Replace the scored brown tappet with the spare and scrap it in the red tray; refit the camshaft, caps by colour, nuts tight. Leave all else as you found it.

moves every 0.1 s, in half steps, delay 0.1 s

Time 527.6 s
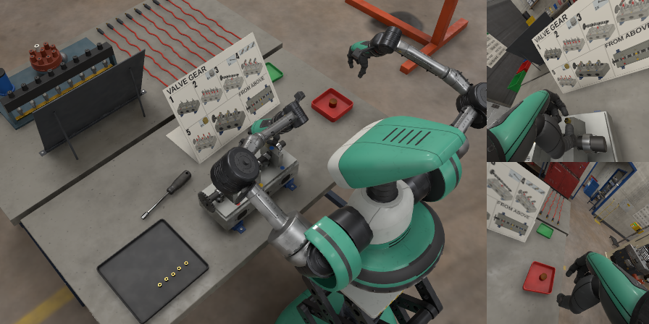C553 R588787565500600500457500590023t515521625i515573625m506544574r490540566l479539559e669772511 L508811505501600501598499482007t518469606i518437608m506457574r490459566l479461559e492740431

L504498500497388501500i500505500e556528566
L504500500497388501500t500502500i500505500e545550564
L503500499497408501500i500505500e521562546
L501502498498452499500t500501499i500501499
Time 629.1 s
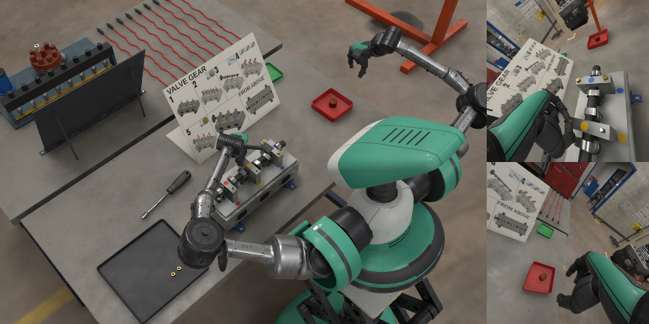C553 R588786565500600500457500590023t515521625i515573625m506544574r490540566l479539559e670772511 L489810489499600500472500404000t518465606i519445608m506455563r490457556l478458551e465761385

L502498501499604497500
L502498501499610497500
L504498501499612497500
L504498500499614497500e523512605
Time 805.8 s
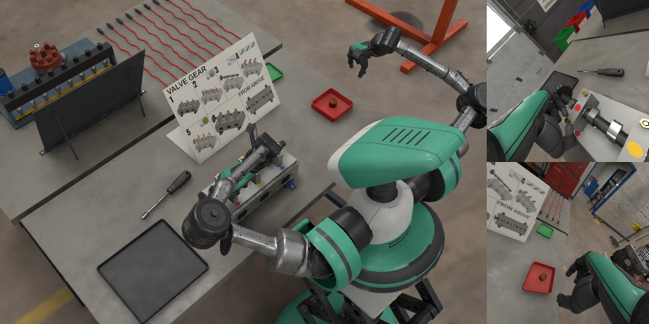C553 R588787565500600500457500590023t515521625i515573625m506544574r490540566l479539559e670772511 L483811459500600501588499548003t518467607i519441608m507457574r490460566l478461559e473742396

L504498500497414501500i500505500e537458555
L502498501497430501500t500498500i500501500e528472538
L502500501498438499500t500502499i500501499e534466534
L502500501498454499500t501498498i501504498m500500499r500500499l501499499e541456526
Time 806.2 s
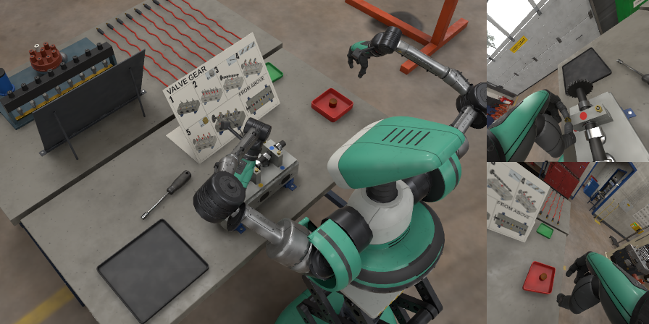C553 R587786565500600500457500590023t515521625i515573625m506544574r490540566l479539559e670772511 L484811459500600500548500588001t517466607i518443608m507457574r490460566l478461559e480734405

L500498500500480500500t501495496i501506496m500500497r500500497l501499497
Lt501494497i501507496
Li501507497m500500497r500500497l501500497
Lm500500497r500500497
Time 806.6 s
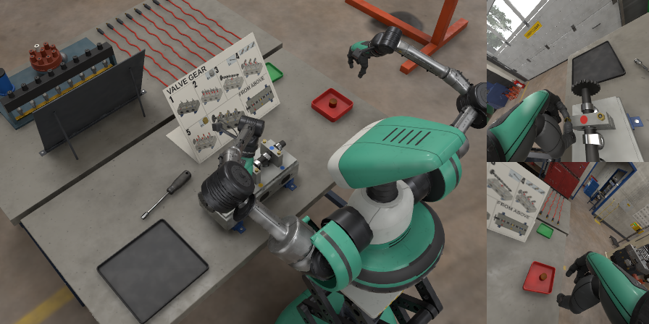C553 R588786565500600500457500590023t515521625i515573625m506544574r490540566l479539559e670772511 L484811459500600500540500592000t518465605i519444608m507457571r490460563l479461556e483731407

L500498500500528500500t500494498m500500497l500500498
L499498497500574500500i502507496m500500497r500500497l500500498e502486471
L497498497501604498500t501493497m500500497l500500498
L496498499501612498500i501508496m500500497r500499497l500499498e469518429
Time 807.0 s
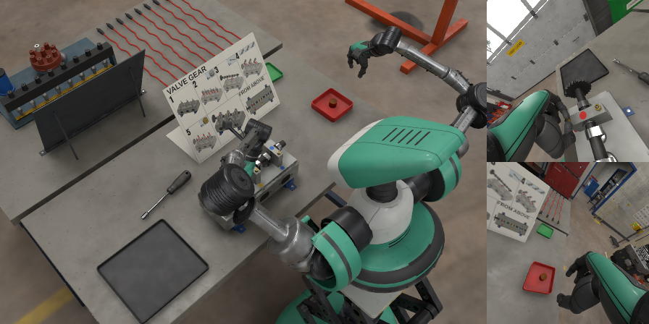C553 R588787566500600500457500590023t515521625i515573625m506544574r490540566l479539559e670772511 L483811459500600500576500565000t517465606i520445608m507457567r490460560l479461554e483729401

L496498499500612500500m500500497l500499498e449546415
L496500499500612500500t501493497m500499498r500499498e445566401
L497500501501612498500i502508495l500499499e448586387
L497500501501612498500
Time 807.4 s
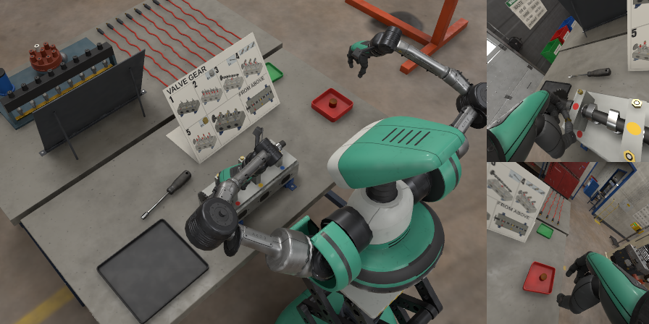C553 R588787565500600500457500590023t515521625i515573625m506544574r490540566l479539559e670772511 L482811459500600499599500487000t518465606i519445608m507456564r490459557l478459552e472742380

L499500502503612499500m500499499r499499499l500499499e482600378
L499500502503614499500
L499500502501610498500
L501500503500606500500
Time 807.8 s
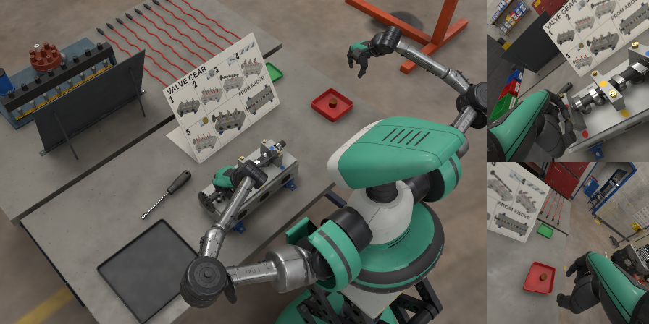C553 R587786565500600500457500590023t515521625i515573625m506544574r490540566l479539559e670772511 L482811459500600499565500424000t518464606i520445608m507455563r490458556l478458551e470758361

L503500503503602499500
L501500503501600498500
L502498501501600498500
L504498501501600498500
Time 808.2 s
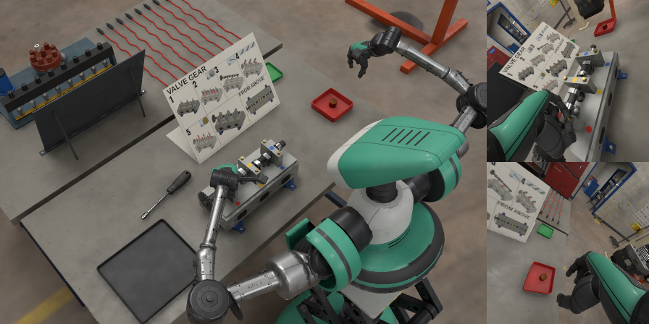C553 R588786565500600500457500590023t515521625i515573625m506544574r490540566l479539559e670772511 L482811460500600499486499401000t518464606i520444608m507455563r490458556l478458551e471767352

L504498501501602498500
L504498501501608498500
L504498500500612500500
L504498500500612500500e480474593
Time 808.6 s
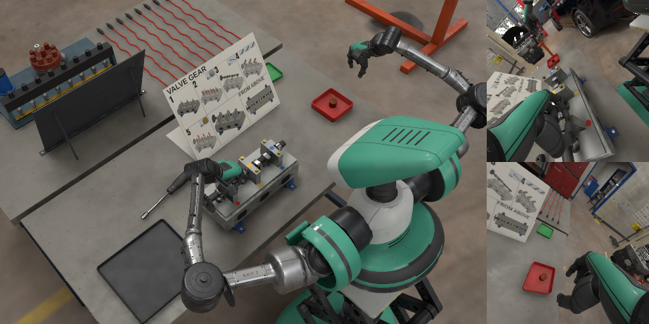C553 R588786565500600500457500590023t515521625i515573625m506544574r490540566l479539559e670772511 L482811460500600499427500432000t518464606i520444608m507455563r490458556l478458551e468765361

L504498500501614498500t500495498i500507496r500499499
L503498497500614500500t500498499i500503498r500499500
L503498497502608501500t500501500i501500500r500501500e498488591
L503498499500570500500i501499500r500501500
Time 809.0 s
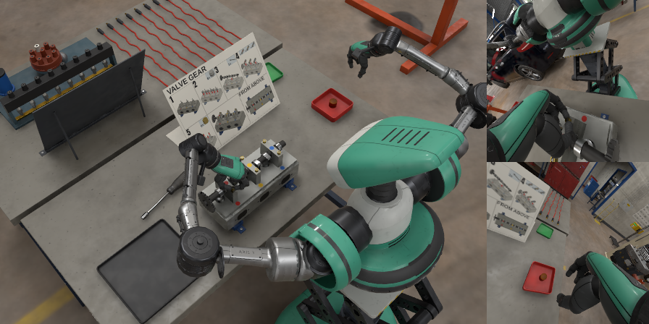C553 R588786566500600500457500590023t515521625i515573625m506544574r490540566l479539559e670772511 L483811460500600500402500518001t518465607i519444609m507455563r490458556l478458551e465761386

L501498498500522500500t500502500i500498500
L499500497499462502500t500502500i500498499
L496500499499414502500t500505500i500494499m500500501r500500501l500500501e500508425
L496500499500392500500i499495500m500501505r500502503l501502503
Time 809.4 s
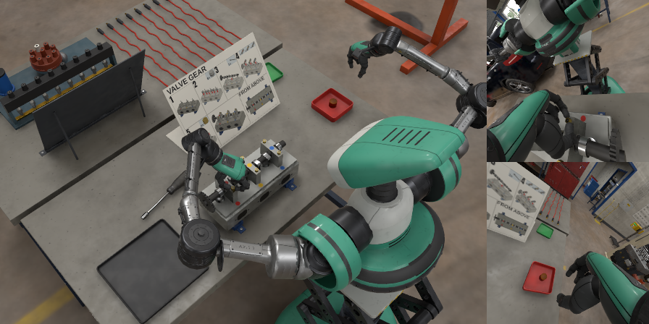C553 R588787566500600500457500590023t515521625i515573625m506544574r490540566l479539559e670772511 L483811460499600499400499509004t518468607i519441608m507455563r490458556l478458551e465761386

L496500499500386500500t500501500i499496500m500501506r500501506l501502505e513512398
L498500499500386500500m500500506r500501504l500501503
L498498499502386501500t499498500i499499500m499500506r500500503l500501505
L498498499502390501500i499500500m499500505r500500502
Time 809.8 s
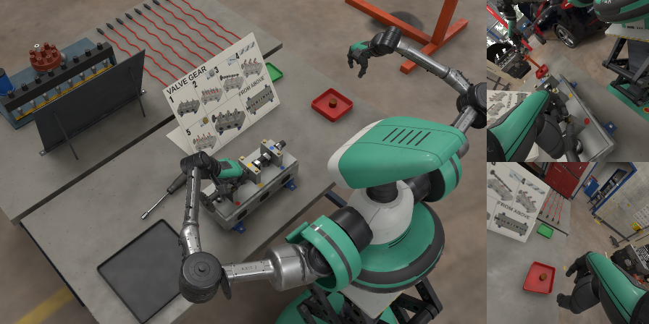C553 R588786565500600500457500590023t515521625i515573625m506544574r490540566l479539559e670772511 L482811460500600498433498426008t518470607i518436608m507456571r490460562l478460556e468765362

L499498497502394501500r500500502l501500504
L501498498502396501500r500500502
L501498498502400501500m500500501r500500502
L500498500501400503500r500500502e503490497
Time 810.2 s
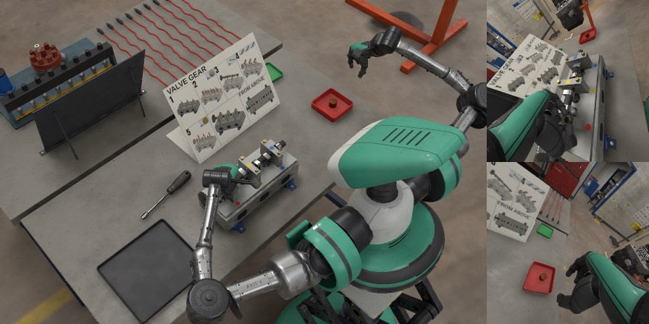C553 R588786565500600500457500590023t515521625i515573625m506544574r490540566l479539559e670772511 L482811459500600499494499400007t517469607i518436608m506456573r490460564l479461559e471768353

L500500500501398503500
L501500498499396502500
L501500498499392502500e482436577
L501500498499388504500
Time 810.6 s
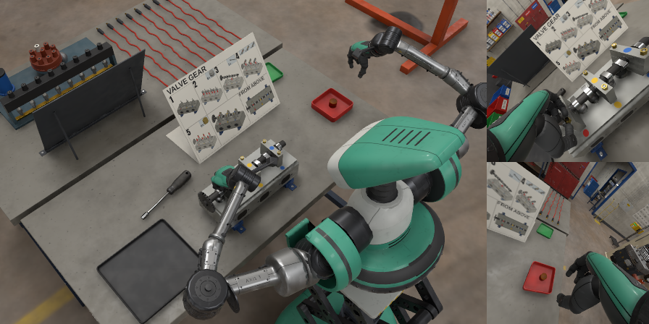C553 R588786565500600500457500590023t515521625i515573625m506544574r490540566l479539559e670772511 L482811459501600500565499424007t517469607i518437608m506456574r490460566l479461560e470764356

L501500498497386503500e492422619
L503500499497388501500i500501500
L504500500497388501500e511450619
L504500500497386501500t500497500i500504500e521454610
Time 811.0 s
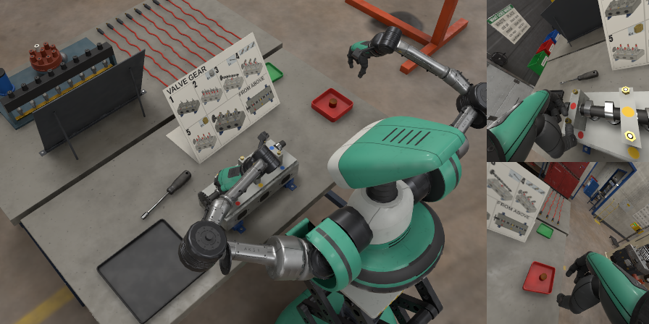C553 R588787565500600500457500590023t515521625i515573625m506544574r490540566l479539559e670772511 L483811459501600501600499506007t517469607i518437608m506456574r490460566l479461560e469747385

L504500500497386501500t500496500i500505500e534450598
L504498500497392501500t500496500i501505500e541450579
L504498500497412501500t500502499i500505500e532466557
L502498501498430499500t500503499i500505500e522482538
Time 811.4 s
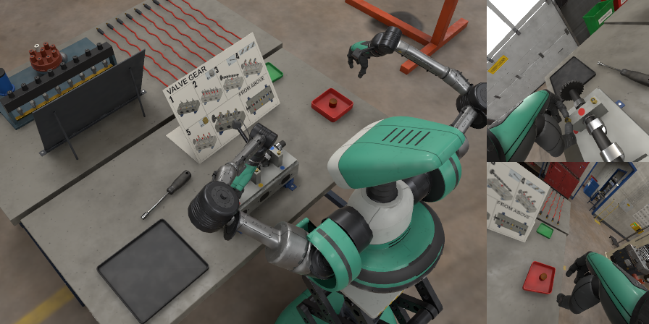C553 R588787566500600500457500590023t515521625i515573625m506544574r490540566l479539559e670772511 L483811459499600501568500574002t517466607i518442608m506456574r490460566l479461560e476738401

L502500501498438499500t500501499i500501499e532468533
L502500501498452499500t501496498i501503497m500500499r500500499l500500499e549448529
Lt501493498i501505497m500500497r500500497l500500497
L502498501500494500500t501493497i501506496
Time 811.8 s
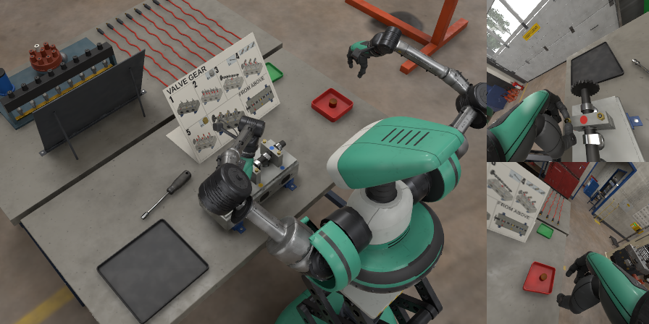C553 R588786565500600500457500590023t515521625i515573625m506544574r490540566l479539559e670772511 L484811459499600499540501592001t518466605i519443608m506456573r490460564l479460559e484731407

Lt501493497i502508496m500500497r500500497l501500497
Lm500500497r500500497l501499498
L500498500501526498500i501508496m500500497l501499498
L498498499501570498500m500500497r500500497l500500498e500486470
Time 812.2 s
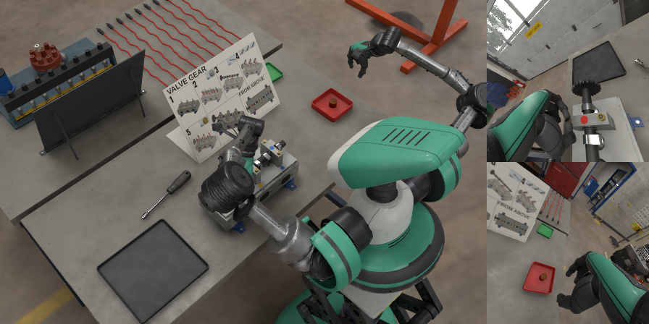C553 R588786565500600500457500590023t515521625i515573625m506544574r490540566l479539559e670772511 L484811459500600499541501591000t518465605i520444608m506456569r490460561l479460556e484731407

L496500499501602498500m500500497l500500498
L497500497500614500500m500500497r500499497l500500498e472512432
L496500499500614500500e451544415
L498500499501612498500t499494497m500499497l500499498e444566400
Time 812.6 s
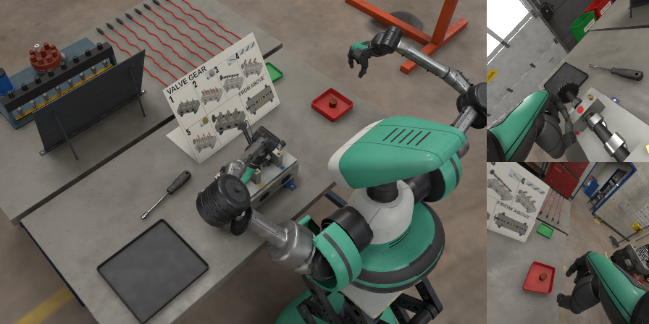C553 R588786565500600500457500590023t515521625i515573625m506544574r490540566l479539559e670772511 L483811459500600499592500540000t519465606i519444608m506456565r490459558l479460553e481730397

L497500501503612499500e448586389
L497500501503612499500r500499499
L499500502503612499500e480600377
L499500502500614500500
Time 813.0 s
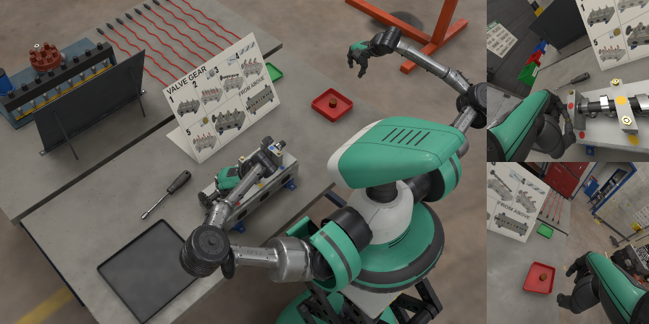C553 R588786565500600500457500590023t515521625i515573625m506544574r490540566l479539559e670772511 L482811459500600499586499449000t518465606i519444608m506455563r490458557l478459551e470752368

L499500502503610499500r499499499l500499499
L500500500503606499500
L500498500503602499500
L499498502501600498500
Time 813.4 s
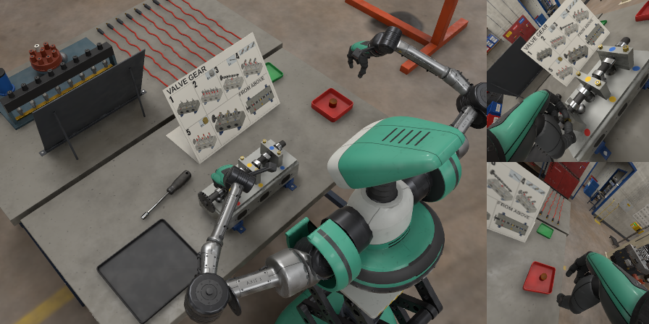C553 R588786565500600500457500590023t515521625i515573625m506544574r490540566l479539559e670772511 L482811459499600499524499403000t518465606i519444608m506455563r490458556l478458551e472766352

L501500503501598496500
L502500501501600496500
L502498501501602496500
L502498501501606498500
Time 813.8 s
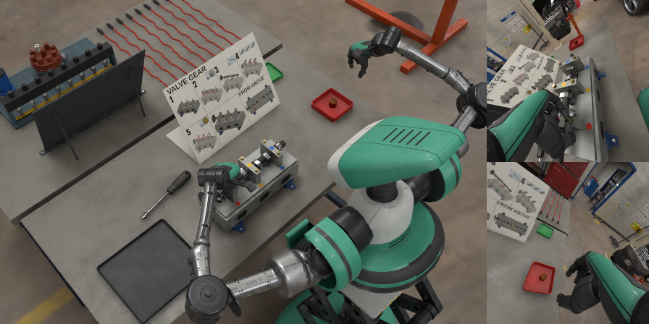C553 R588786565500600500457500590023t515521625i515573625m506544574r490540566l479539559e670772511 L482811460499600499452499412000t518465606i518444608m506455563r490458556l478458551e470766357

L502498501499610497500
L502498501499612497500e478478594
L502498501500612496500t500495498i502507496
L503498499499614497500t500498499i501503498e490480605
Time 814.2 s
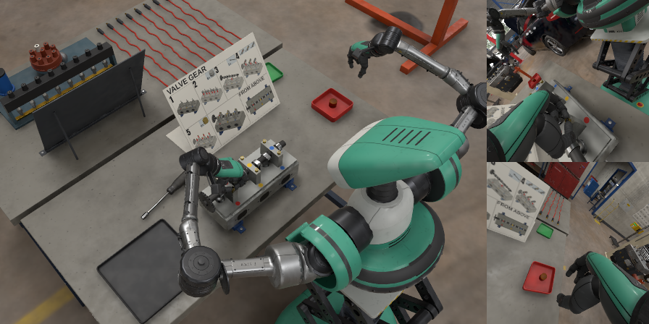C553 R588787565500600500457500590023t515521625i515573625m506544574r490540566l479539559e670772511 L483811460499600500406499465000t518464606i518444608m506455563r490458556l478458551e466763370

L503498499499610497500t500501500i500499500
L503498499498576499500
L503500499496528499500t500502500i499498499
L501500498498470499500t500503501i500498499
